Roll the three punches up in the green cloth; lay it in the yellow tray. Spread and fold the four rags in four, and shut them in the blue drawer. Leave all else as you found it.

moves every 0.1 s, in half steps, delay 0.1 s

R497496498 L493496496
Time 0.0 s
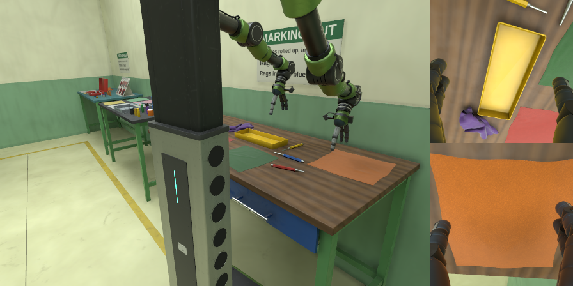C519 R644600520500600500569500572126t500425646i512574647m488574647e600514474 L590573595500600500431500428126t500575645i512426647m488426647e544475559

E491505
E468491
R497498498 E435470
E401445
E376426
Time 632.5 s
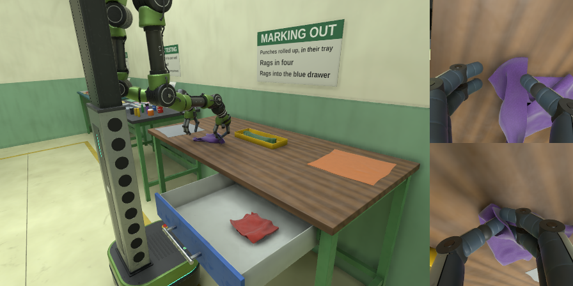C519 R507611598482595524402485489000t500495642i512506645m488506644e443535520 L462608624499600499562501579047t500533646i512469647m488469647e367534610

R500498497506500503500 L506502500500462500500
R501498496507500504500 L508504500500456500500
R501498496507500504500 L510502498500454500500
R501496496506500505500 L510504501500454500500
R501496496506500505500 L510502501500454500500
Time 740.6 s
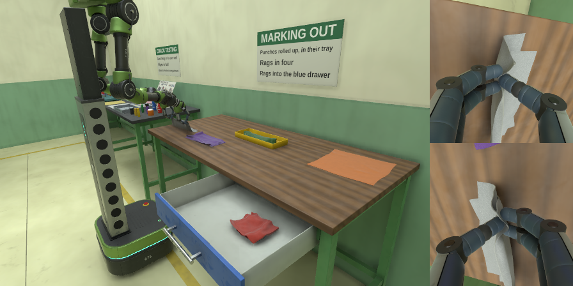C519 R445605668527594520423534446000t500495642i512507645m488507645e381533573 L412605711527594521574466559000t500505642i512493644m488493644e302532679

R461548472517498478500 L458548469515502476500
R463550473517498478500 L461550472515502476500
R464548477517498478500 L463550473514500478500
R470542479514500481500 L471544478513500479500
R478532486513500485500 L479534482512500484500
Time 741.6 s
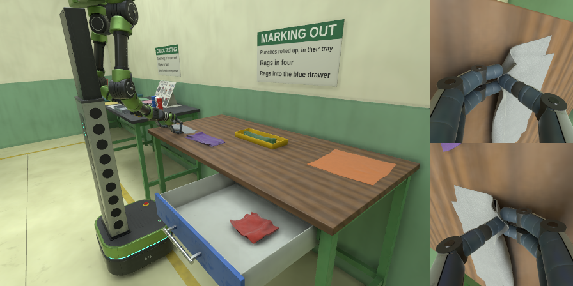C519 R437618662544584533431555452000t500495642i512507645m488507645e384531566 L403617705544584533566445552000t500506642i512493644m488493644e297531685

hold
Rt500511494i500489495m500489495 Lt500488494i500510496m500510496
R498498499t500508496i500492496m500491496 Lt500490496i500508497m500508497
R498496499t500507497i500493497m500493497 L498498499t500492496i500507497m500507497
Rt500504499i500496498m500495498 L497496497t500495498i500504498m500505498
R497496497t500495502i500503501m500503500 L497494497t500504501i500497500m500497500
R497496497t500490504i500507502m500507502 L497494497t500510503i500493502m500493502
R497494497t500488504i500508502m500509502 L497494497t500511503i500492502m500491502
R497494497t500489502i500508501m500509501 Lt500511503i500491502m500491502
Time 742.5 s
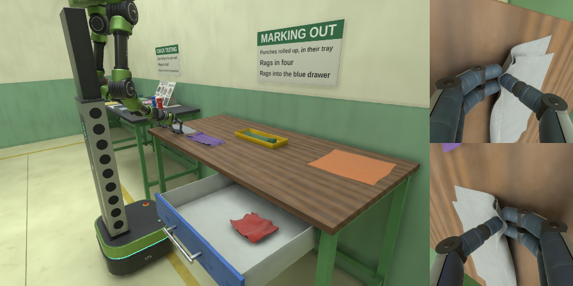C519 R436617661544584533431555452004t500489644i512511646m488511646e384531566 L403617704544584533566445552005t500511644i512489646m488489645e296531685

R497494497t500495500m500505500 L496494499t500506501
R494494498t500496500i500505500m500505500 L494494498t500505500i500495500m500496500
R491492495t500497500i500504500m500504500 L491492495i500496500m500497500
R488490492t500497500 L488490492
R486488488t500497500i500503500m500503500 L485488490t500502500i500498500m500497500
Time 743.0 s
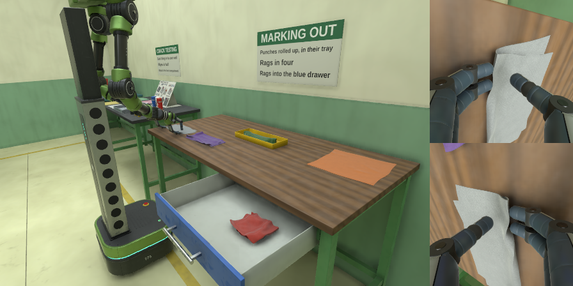C519 R435616661544584533431555452022t500480645i512519646m488519647e384531564 L402616704544584533566445552023t500520645i512481647m488481647e295530686

R483486486 L484486488
R482486487t500498500 L482486487t500502500i500498500m500498500
R484488488 L484488488
R485488490 L486488488
hold
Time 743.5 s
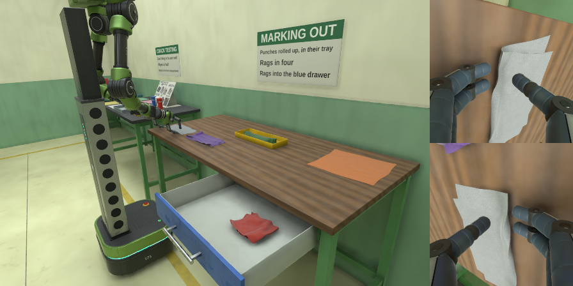C519 R432613658544584533431555452027t500477645i512522646m488522647e385529560 L399613701544584533566445552027t500523645i512478647m488478647e292529688

L494496495
hold
hold
hold
R506492502496500505500 L506492505495500506500
R512480508491500511500 L514480512491500513500
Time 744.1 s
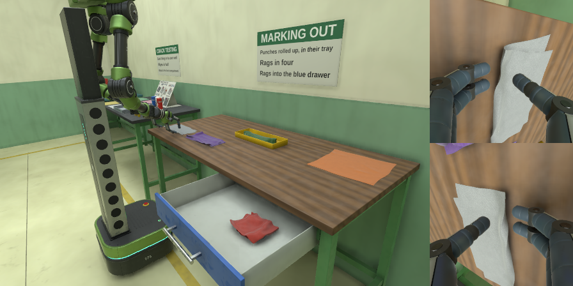C519 R431613658544584533431555452027t500477645i512522646m488522647e385529559 L398612701544584533566445552028t500523645i512478647m488478647e291529689

R522466514485500521500 L526466519485500521500
R531454522479500530500 L536456526479500527500
R541456532478502534500 L550456530477498530500
R547464543478502534500i500501500m500501500 L562466535475498532500m500499500
R553480551478504534500 L572480536474496530500
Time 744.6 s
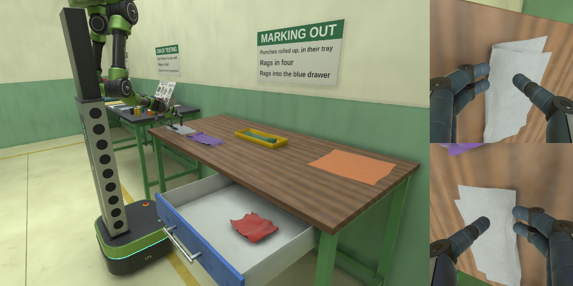C519 R436606661530593521423537448027t500477645i512522646m488522647e380531566 L404606705529593522572463559028t500523645i512478647m488478647e296531681

R557492557478506534500 L575492538474494530500
R558500558478506534500 L578500538474494530500
R558504558478508534500t500499500 L578504538475492532500t500501500
R558504558478508531500 L578506538475492532500
R558504555478510531500 L576504537478490531500
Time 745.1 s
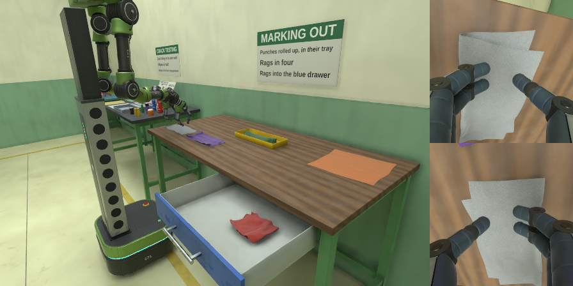C519 R447606672508599506415510448029t500476645i512523647m488523647e387535588 L418606713508599506574490566029t500523645i512478647m488477647e320535681

R549504547481508526500 L565502532482492527500
R540502537485506521500 L552500526485494521500
R523500522491504513500 L531500516491496513500
hold
hold
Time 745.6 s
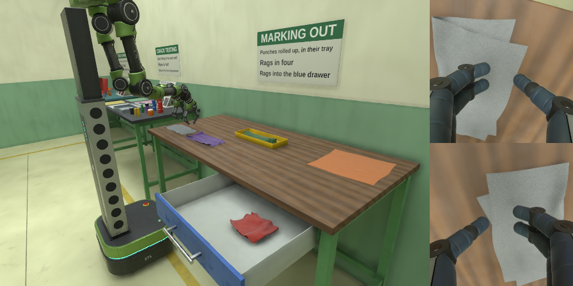C519 R456607681493600495413491452029t500476645i512523647m488523647e397534604 L429607718493600494571509570029t500524645i512478647m488477647e339534686

L498496499
hold
hold
hold
hold
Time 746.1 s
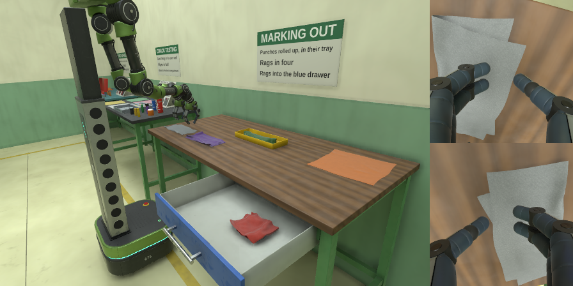C519 R456606681492600495413490452029t500476645i512523647m488523647e397534604 L429606718492600494571510570029t500524645i512478647m488477647e339534686

R503506497496500505500 L495508503496500505500
R505514494493500508500 L491516508493500508500
R511526494488500514500 L487528518488500514500
R513538491484500518500 L485536524487500518500
R514540493487500518500 L486540522487500518500
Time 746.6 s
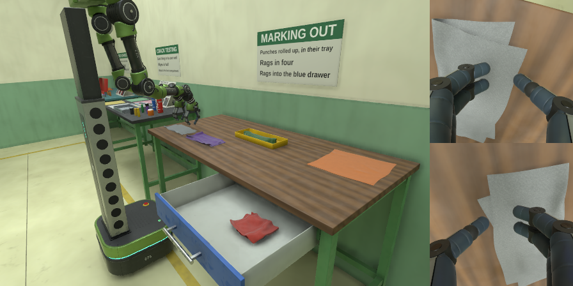C519 R457609680488599490413484453029t500476645i512523647m488523647e401533608 L428609720487599490570516569029t500524645i512478647m488477647e343533688

R509536492491502513500 L488538516491500513500
R504530495 L492532509
R500526497497500503500 L495526503497500503500
R497522497 L496520499
R497516497 L497516497
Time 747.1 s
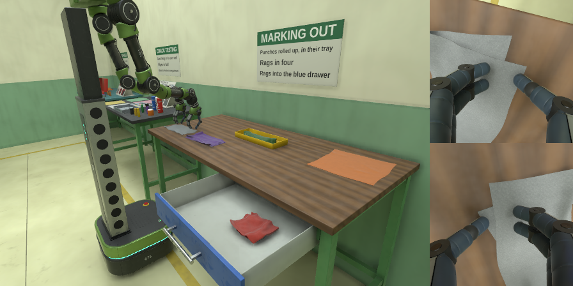C519 R458616679480597485415475454029t500476645i512523647m488523647e405532613 L426616723480597485569525568029t500524645i512478647m488477647e348532690

L498510499
hold
hold
R498502499 Lt500502501
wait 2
R500502497 L496502499t500503501
R501502493t500498501 L495502503
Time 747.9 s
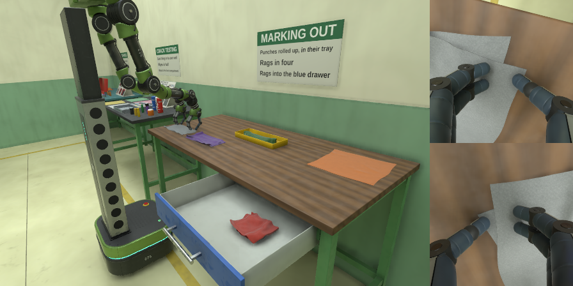C519 R458618679480597485415476454028t500477645i512523647m488523647e405531614 L426618723481597485569524568028t500522645i512478647m488477647e348532690

R504502490 L492502506t500504502
R505502488 L491502508
R506502487t500497501 L489502509
R506502487 L488504508t500505501
R506502487 L488504511
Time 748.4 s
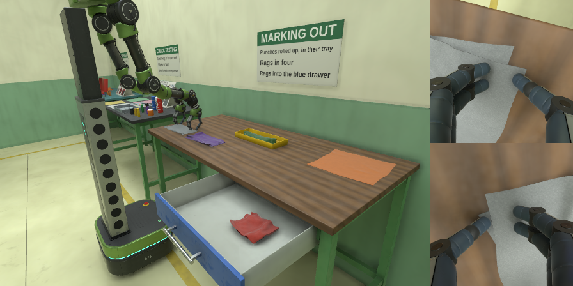C519 R460618677480597485415476454028t500477645i512523647m488523647e405531613 L425618724481597485569524568028t500523646i512478647m488477647e348532691

R506502487t500496501 L488504511
R503502487 L488504511t500505501
R503502487 L489504506
Rt500496501 L490504505
R501502493
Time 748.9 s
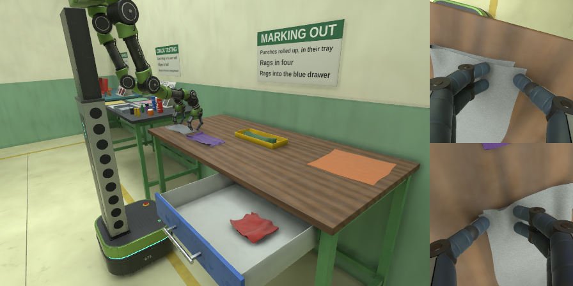C519 R461618676480597485415476454029t500477645i512523647m488523647e405532612 L424618726481597485569524568029t500524645i512478647m488477647e347532691

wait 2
Rt500496501
Rt500494501i500502500m500502500 Lt500506501i500498500m500498500
R500494497 L496496499
R498486496t500492501i500503500m500503500 L496488499t500509501i500496500m500496500
R500474494500502500500 L497478495502496501500t500509501
R498466490504506498500t500497501 L498468490503490500500t500508500i500496500m500496500
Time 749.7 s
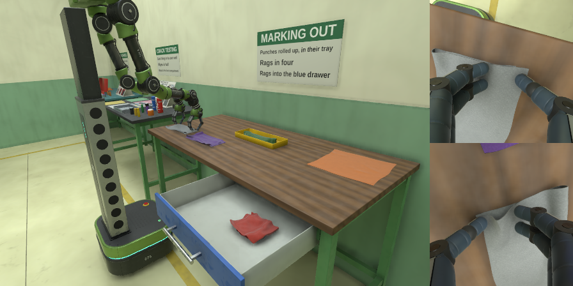C519 R461617675480597485415475454037t500471646i512525647m488525647e405532611 L424617726480597485569525568037t500529646i512475647m488475647e346532691

R497462479508512497500t500502500 L501466480507478498500t500502500i500496500m500497500
R496464465511518496500t500504499 L502470470510468498500t500500499i500495500m500495500
R495468456515522495500 L503478463513460498500
R497470452517526496500 L503480460515456497500t500501500i500495500m500495500
R497472452517526496500 L504482459515454497500t500502500m500496500
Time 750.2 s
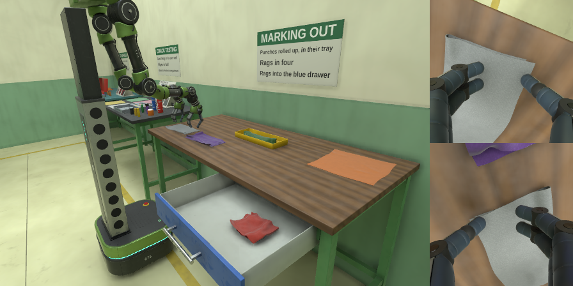C519 R461610670481598493410480461036t500472646i512526647m488526647e399534602 L424611722484598487556520581047t500533646i512469647m488469647e344533688

R498472453517526496500 L505482457514454496500t500503500i500496500m500496500
R498472453517526496500 L505484457512452495500t500504500i500495500m500496500
R497474455517524499500 L504484459512452495500
R496478459516522500500 L504486459512452495500t500505500i500495500m500495500
R495482464514520502500 L504488459511452496500
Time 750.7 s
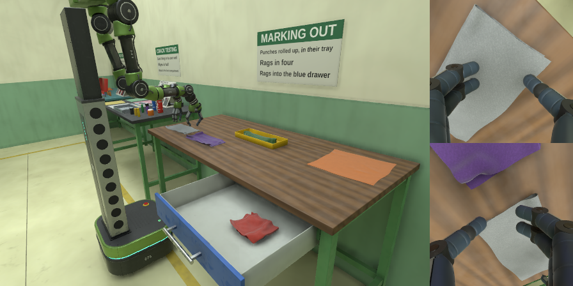C519 R461605662483598508404486476036t500473645i512526647m488526647e390535593 L426608714490599492527511596057t500537646i512463647m488464647e343533685

R496488470513516503500 L504492459508452497500t500505500i500495500m500494500
R495494475512514505500 L506496460507452498500m500496500
R496496480509512505500 L506498460505452497500t500505500i500494500m500494500
R496498480508512507500 L506500460505452497500i500496500m500496500
R496496480508512507500 L504500459505452497500t500506500i500494500m500495500
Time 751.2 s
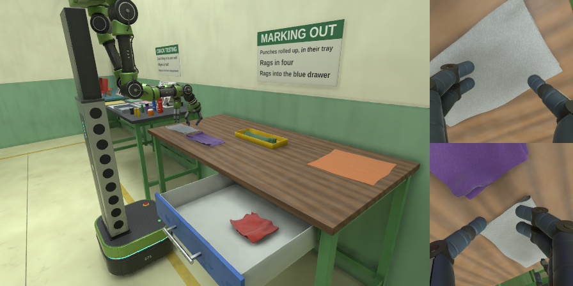C519 R460603656482597518402485485036t500473645i512526647m488526647e386535590 L427607706494600495494505600070t500544646i512457647m488457647e348532683

R496496480509512508500 L504498459505450497500m500496500
R494496479509512508500 L504498459504450498500t500506500i500495500m500495500
R494496479509512508500 L504498459503452497500i500496500m500495500
R496496480508512507500 L506498460503452497500t500505500i500495500m500495500
R497496482508510507500 L504500461503454497500t500504500i500495500m500495500
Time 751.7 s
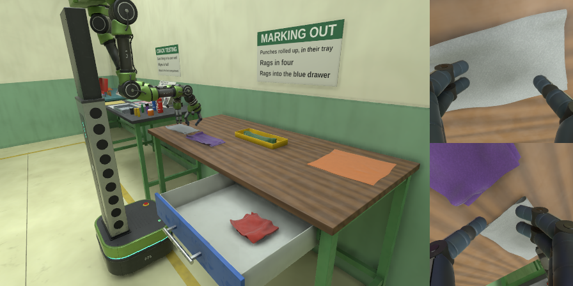C519 R460602653478594526402480492036t500473645i512526647m488526647e384535588 L429607698498600497462502592083t500551646i512451647m488450647e353531682

R496498486508508507500 L503500466503458497500t500504500
R495498488506508505500 L502498473503468497500
L499498483501480498500
L501498490
L498498496500496500500
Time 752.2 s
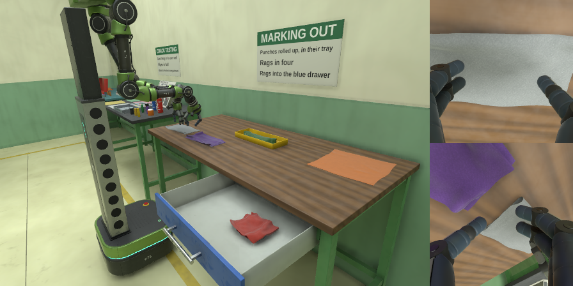C519 R460602650477592531403476497036t500473645i512526647m488526647e382535588 L430607692500600499441501581092t500555646i512447647m488447647e356530681

R498498499
hold
hold
L503510503
L506522505498500499500
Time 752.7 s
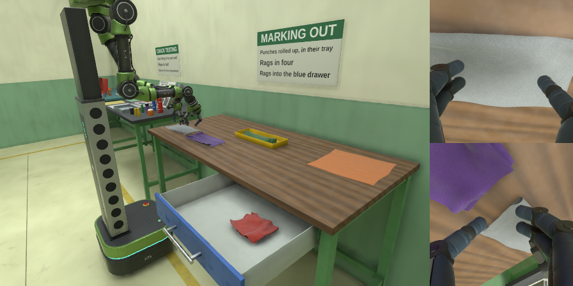C519 R460602650477592531403476497036t500473645i512526647m488526647e382535588 L430607692500600499440501580092t500555646i512447647m488447647e357529681

L512536508
L513544509
L513544506498500499500
L507538504
L502530501
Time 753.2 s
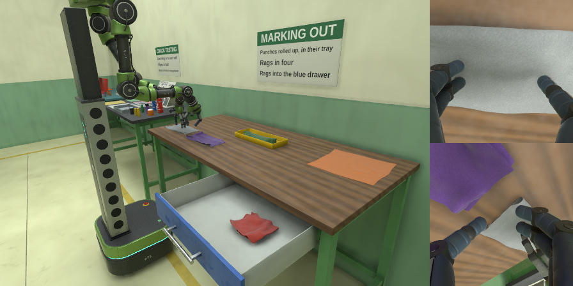C519 R460602650477592531403476497036t500473645i512526647m488526647e382535588 L433615693500600498440502580092t500555646i512447647m488447647e363527681

L499520502
L497512500
hold
hold
hold
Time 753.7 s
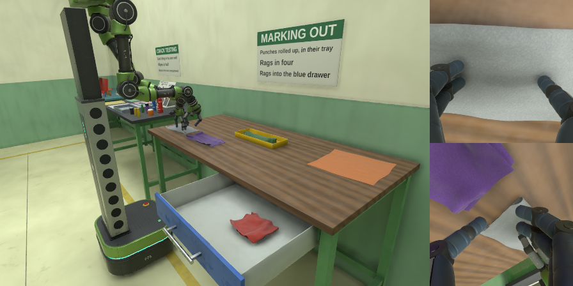C519 R460602650477592531403476497036t500473645i512526647m488526647e382535588 L433618693501600498440502580092t500555646i512447647m488447647e364527681

hold
L500500500
L499504502
L497506500
L497508500
L497508500
L497508500
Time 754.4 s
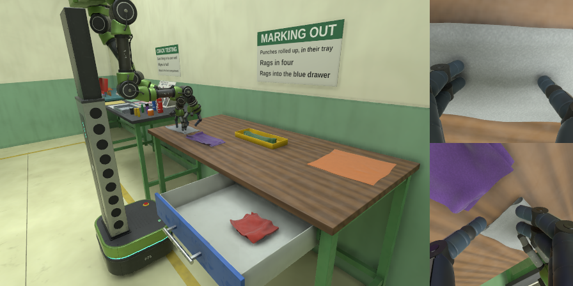C519 R460602650477592531403476497036t500473645i512526647m488526647e382535588 L433619693501600498440502580092t500556646i512447647m488447647e365526681

Lt500499500
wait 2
Lt500497500i500501500m500501500
Lt500491501i500505500m500506500
Lt500486500i500509500m500510500
Lt500486500i500510500m500510500
Lt500485500i500510500m500510500
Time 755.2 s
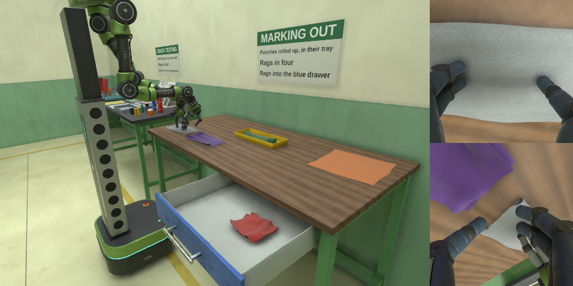C519 R460602650477592531403476497036t500473645i512526647m488526647e382535588 L433619693500600498440501580081t500550645i512451647m488452647e366526681

L494506500t500490500i500508500m500508500
Lt500494500m500505500
Lt500501500i500499500m500499500
Lt500507501i500495500m500494500
L494506500t500508501i500493500m500493500
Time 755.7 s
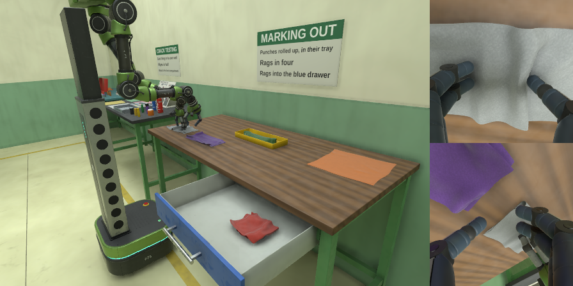C519 R460602650477592531403476497036t500473645i512526647m488526647e382535588 L433619694501600498440502580067t500542645i512458647m488458647e365526681

Lt500509501i500493500m500493500
Lt500508500i500496500m500496500
Lt500507500i500499500m500499500
Lt500506500
Lt500498500i500501500m500501500
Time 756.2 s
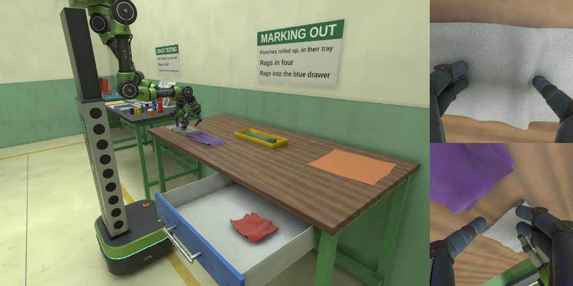C519 R460602650477592531403476497036t500473645i512526647m488526647e382535588 L433619694500600499440501580082t500550645i512451647m488451647e365526681

Lt500491500i500505500m500505500
L493508502t500485500i500509500m500509500
Lt500483499i500511500m500512500
Lt500483498i500512499m500512499
L493506499t500489499m500509499
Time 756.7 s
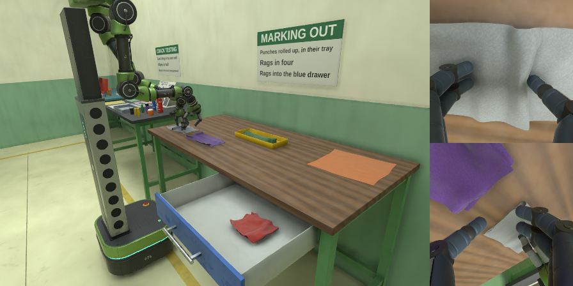C519 R459602650477592531403476497036t500473645i512526647m488526647e382535588 L433619694501600498440502580059t500536644i512460646m488461646e365526681

Lt500495500m500505500
Lt500504501i500499500m500499500
Lt500510502i500494501m500494501
L494506500t500512502i500492501m500492501
Lt500513502i500493501m500492501
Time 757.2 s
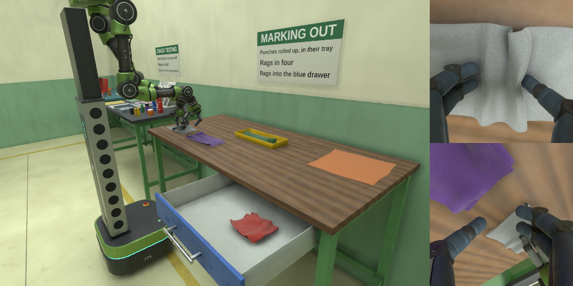C519 R460602650477592531403476497036t500473645i512526647m488526647e382535588 L433619694501600498440502580059t500537645i512460647m488461647e365526681

Lt500511501i500495500m500494500
Lt500510500i500498500
Lt500508500
Lt500498500i500502500m500501500
L493506502t500491500i500505500m500505500
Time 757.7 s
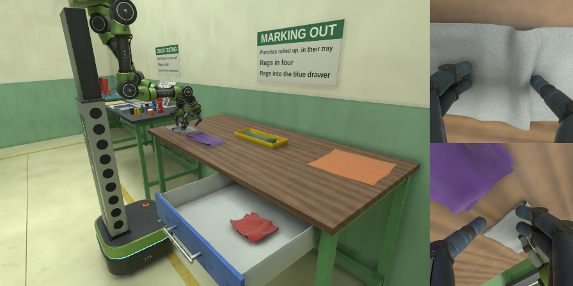C519 R460602650477592531403476497036t500473645i512526647m488526647e382535588 L433619694501600499440502580073t500546645i512456647m488456647e365526681

Lt500484498i500510499m500510499
Lt500480498i500513499m500514499
L494508500t500481497i500513498m500514498
Lt500489499i500510499m500510499
Lt500496500i500505500m500505500
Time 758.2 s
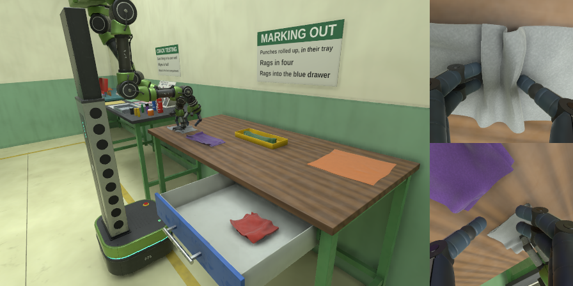C519 R460602650477592531403476497036t500473645i512526647m488526647e382535588 L433619694501600498440502580037t500524643i512470645m488470645e365526681

Lt500506502i500498501m500498501
Lt500513502i500493501m500493501
Lt500515502i500491501m500492501
L493506502t500515502i500491501m500491501
Lt500513502i500493501m500493501
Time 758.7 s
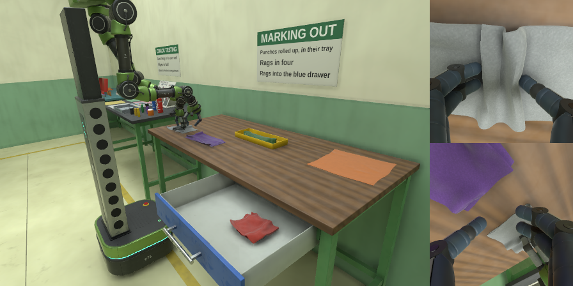C519 R460602650477592531403476497036t500473645i512526647m488526647e382535588 L433619694501600498440502580052t500533644i512465646m488465646e365526681

Lt500511502i500494501m500495501
Lt500509502
Lt500499501i500501500m500501500
L492508501t500492499i500507499m500506499
Lt500485497i500512498m500511498
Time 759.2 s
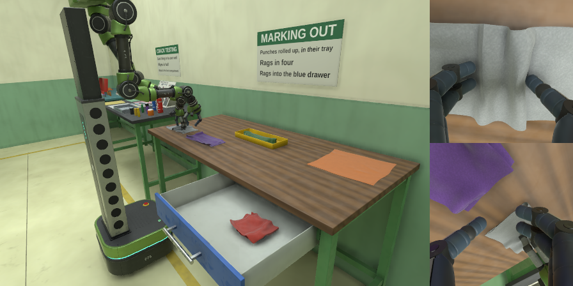C519 R460602650477592531403476497036t500473645i512526647m488526647e382535588 L433619694501600499440501580059t500538645i512462647m488462647e365526681

L493506499t500480496i500514498m500514498
Lt500482496i500513498m500513498
L494504500t500491499i500508499m500509499
L496504502t500498500i500504500m500504500
L495504503t500506502i500498501m500498501
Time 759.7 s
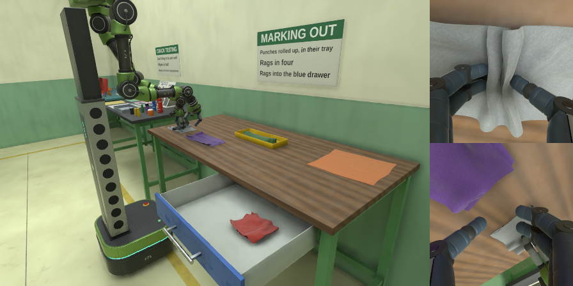C519 R460602650477592531403476497036t500473645i512526647m488526647e382535588 L432620694501600498440502580026t500519642i512477644m488476644e364527681

Lt500512503i500493502m500494502
Lt500513503i500492502m500492502
Lt500513503i500491502m500492502
Lt500512503i500493502m500493502
Lt500511502i500494501m500494501
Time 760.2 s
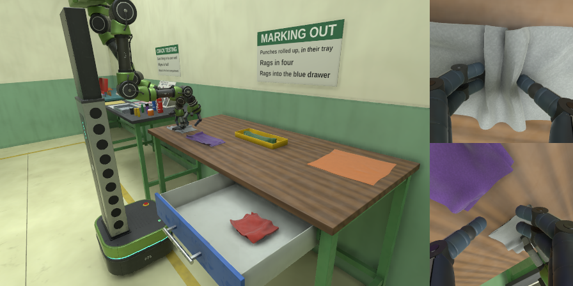C519 R460602650477592531403476497036t500473645i512526647m488526647e382535588 L432619695501600498440502580043t500530644i512469646m488469646e364526682

Lt500510502i500495501
Lt500500501i500502500m500502500
Lt500493499i500506499m500506499
L492508501t500488498i500510498m500510498
L493506499t500485497i500511498m500511498
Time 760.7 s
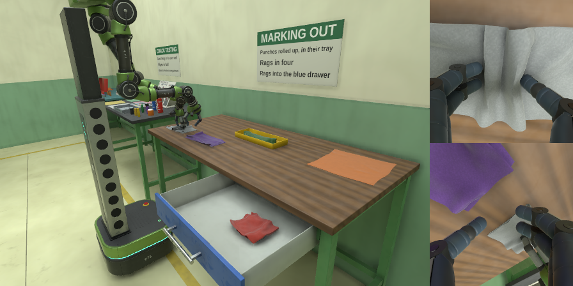C519 R460602650477592531403476497036t500473645i512526647m488526647e382535588 L432619695501600498440502580040t500529644i512471646m488471646e364526682

Lt500487497i500510498m500510498
L496504499t500493499m500507499
L494504500t500498500i500504500m500504500
L496504502t500501502i500501501m500501501
L496506502t500502502i500499501
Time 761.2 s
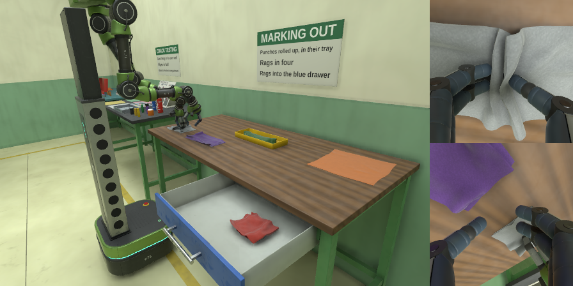C519 R460602650477592531403476497036t500473645i512526647m488526647e382535588 L432619695501600498440502580021t500518643i512480645m488480645e364527682

Lt500503502i500499501
hold
Lt500504502i500499501m500499501
Li500498501
L493508502t500506502i500497501m500498501
L493506502t500507502i500496501m500496501
Lt500508502i500495501
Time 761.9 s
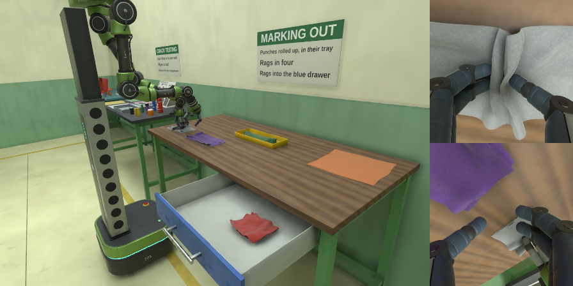C519 R460602650477592531403476497036t500473645i512526647m488526647e382535588 L432619695501600498440502580022t500519644i512479645m488479645e364527682

Lt500509502m500496501
Lt500509502i500496501m500496501
Lt500507503i500498502m500498502
Lt500501501i500500501m500500501
L493508502t500496500i500503500m500504500
L493508502t500493498i500506498m500506498
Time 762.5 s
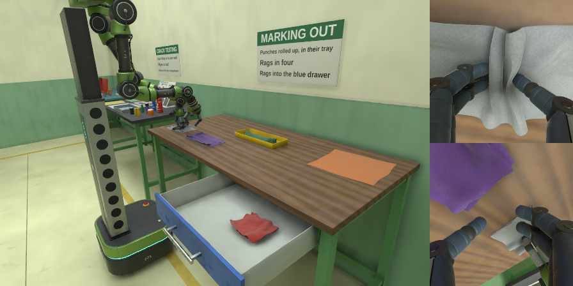C519 R460602650477592531403476497036t500473645i512526647m488526647e382535588 L432619695501600498440502580028t500522645i512477647m488477647e364527682

Lt500490497i500509497m500509497
L494506500
L494504500t500490497i500508498m500509498
L494504500i500506499
L494504500t500495499
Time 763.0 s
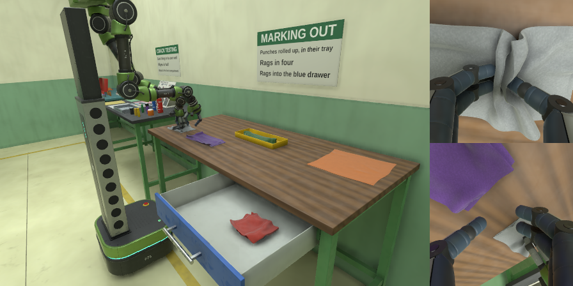C519 R460602650477592531403476497036t500473645i512526647m488526647e382535588 L432620695501600498440502580006t500510641i512487644m488487644e363527682

L494506500t500499501i500502501m500502501
Lt500502502i500500501m500499501
Lt500504503i500499502m500498502
hold
Lt500505503i500498502m500497502
hold
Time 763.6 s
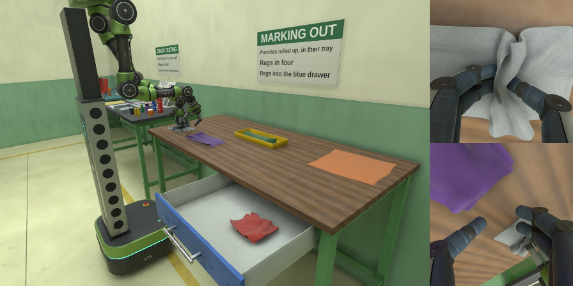C519 R460602650477592531403476497036t500473645i512526647m488526647e382535588 L432619695501600498440502580006t500511643i512487645m488488645e364527682

Lt500505502i500497501m500497501
L494508500t500506503i500497502m500497502
L493506502t500507503
Lt500504502i500498501m500498501
Lt500498499i500503499m500503499
Lt500493497i500506498m500506498
hold
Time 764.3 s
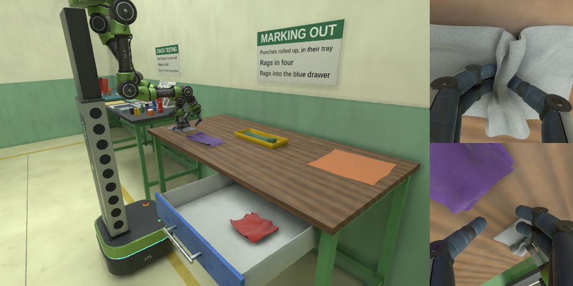C519 R460602650477592531403476497036t500473645i512526647m488526647e382535588 L432619695501600498440502580007t500512643i512487645m488487645e363527682

Lt500490496i500509497m500509497
Lt500489495i500510496m500509496
L493506502t500486493i500512495m500511495
Lt500486493i500512495m500512495
L493506502t500486493
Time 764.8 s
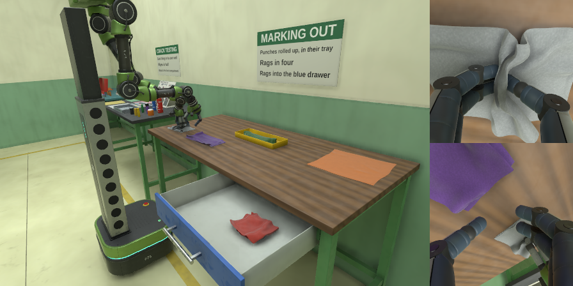C519 R460602650477592531403476497036t500473645i512526647m488526647e382535588 L432620696501600498440502580001t500508642i512490644m488490644e363527682

hold
L493508502
hold
hold
hold
L493506502
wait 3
L494500500
hold
L494494500
L494488500
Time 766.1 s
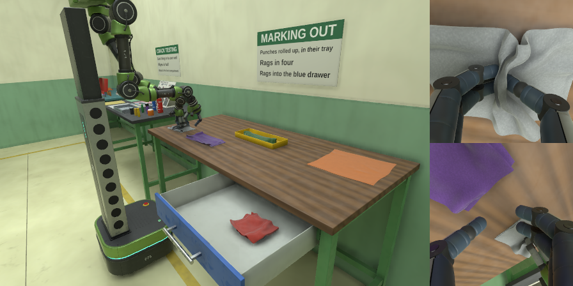C519 R460602650477592531403476497036t500473645i512526647m488526647e382535588 L431619696501600498440502580000t500508642i512490644m488491644e363527682

L494478500498500499500
L496472499497500497500
L497468500495500496500
L497466500494500495500
L497470500
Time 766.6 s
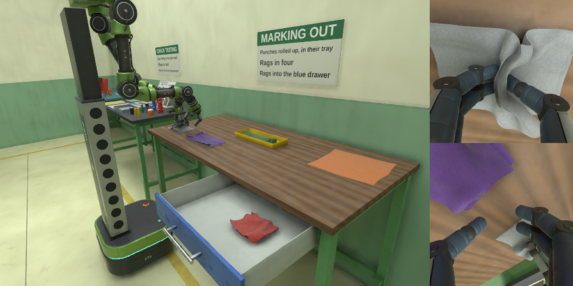C519 R460602650477592531403476497036t500473645i512526647m488526647e382535588 L431614696503600496440505580000t500508642i512490644m488491644e359529682

L497474500495500496500
L497484500
hold
hold
hold
